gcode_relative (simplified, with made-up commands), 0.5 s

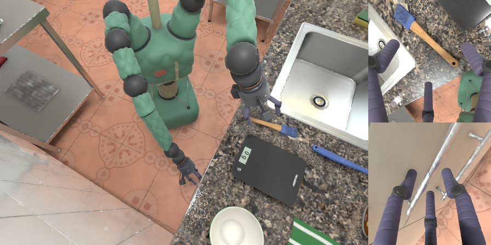R 790 0 518, 64 41 -65, 29 -91 -28, 42. L 683 223 1010, 29 41 -87, 46 -85 -25, 92. Camera 888 -97 1591, -38 10 -92, 28 96 -1

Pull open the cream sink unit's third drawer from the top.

T1 G91 G1 X6.3 Y4.4 Z-5.8
T2 G91 G1 X-0.2 Y0.6 Z0.0
